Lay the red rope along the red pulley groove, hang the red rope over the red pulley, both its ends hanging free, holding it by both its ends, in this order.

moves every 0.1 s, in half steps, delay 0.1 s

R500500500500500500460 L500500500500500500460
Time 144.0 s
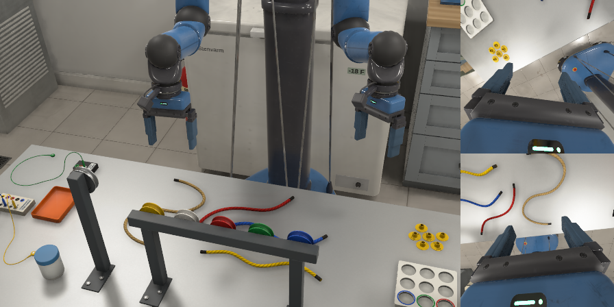C538 R453693510498599483404503528094e464653597 L573693498496599484446512583094e570660583

R499502503500512496460 L493504504498500501460
R498506505502532490460 L479508508497502504460
R497510511505556484500 L464514514496504505460
R496514513509574478460 L455518516492506506465
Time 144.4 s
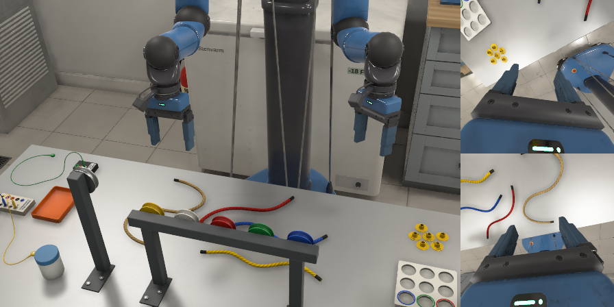C538 R453694510500599485410507544077e463653597 L570694499495598483446512584065e570660585

R495514516511584477468 L448520522491506509500
R495514516511586477500 L447520525492506511500
R497514515513586478500 L448518526494506510500
R497512515516588478500 L451516527494504510500
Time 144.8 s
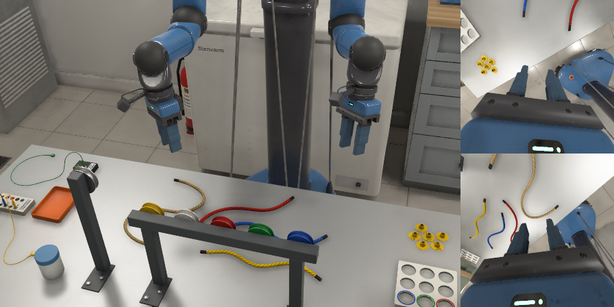C538 R451697514510599489456514589038e461653597 L558699504487597477450513585038e569661594

R498510514519588479500 L453516531494504510500
R497510515520586478500 L454514533495504512500
R497510515521586480500 L455512534495504512500
R497510515524586481500 L456510533495504512500
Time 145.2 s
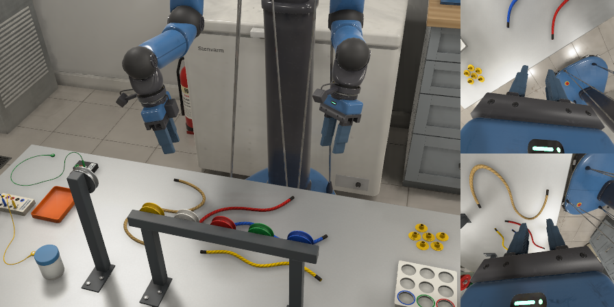C538 R451699517521598494522502598038e459653597 L548702511479594473451514586038e570661603

R498508514527586482500 L457510535495504512500
R498506514527584482500 L459508539495504512500
R498506514529584483500 L462506540496504513500
R498506514532584484500 L464504539497502513500
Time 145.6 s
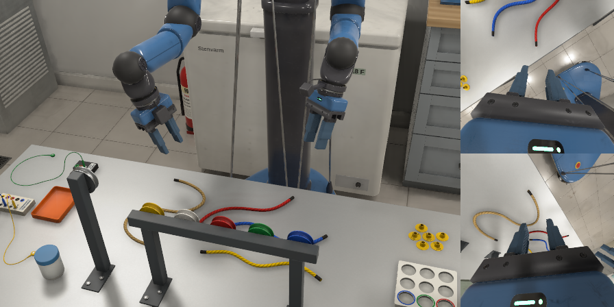C538 R450702520531595496575478562038e457653598 L539704519471591470452513587038e573659612

R497504513534582483500 L466504540497502513500
R497504513536582482500 L467502541497502513500
R497502513538582483500 L470500542497502513500
R498500514539580484500 L473500543497502513500
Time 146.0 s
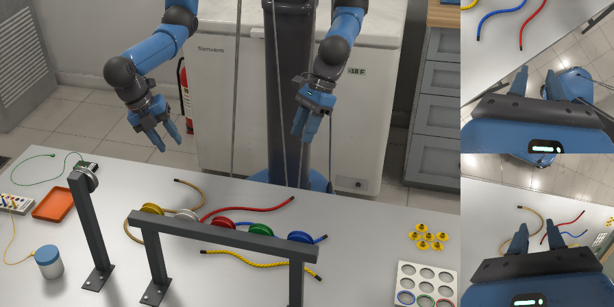C538 R450703523542591498591458499038e455653598 L531705528462587469452510587038e577657621

R497500513541580484500 L473498543498502514500
R497500513543578483500 L475496544500500513500
R497500513545576484500 L479496542499500512500
R497500513548576484500 L482496543499500512500
